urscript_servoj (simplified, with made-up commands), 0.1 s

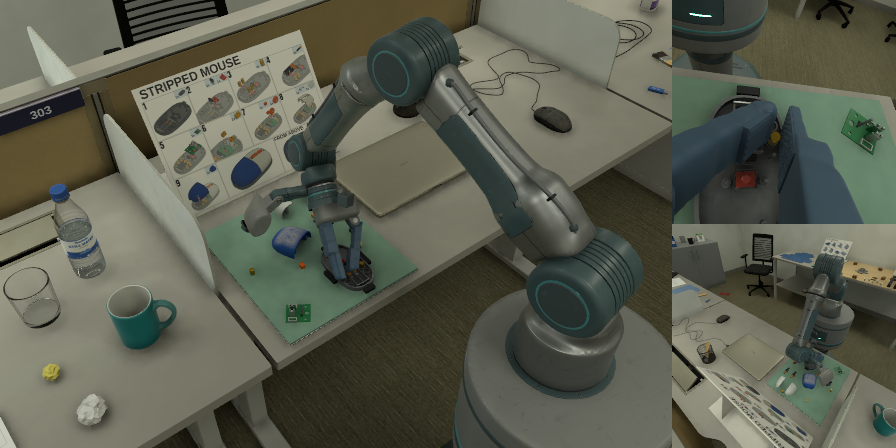R joints -9 50 96 21 81 9, 424 154 38, -73 24 -64, 24 97 8, 9. Torso joints 84. Base. Camera -283 645 981, 60 -41 -69, -58 -81 -3
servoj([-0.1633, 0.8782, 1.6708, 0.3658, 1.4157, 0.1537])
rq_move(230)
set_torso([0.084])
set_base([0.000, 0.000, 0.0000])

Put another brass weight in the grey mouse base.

servoj([-0.1630, 0.8859, 1.6688, 0.3662, 1.4103, 0.1514])
rq_move(231)
set_base([0.000, 0.000, 0.0001])
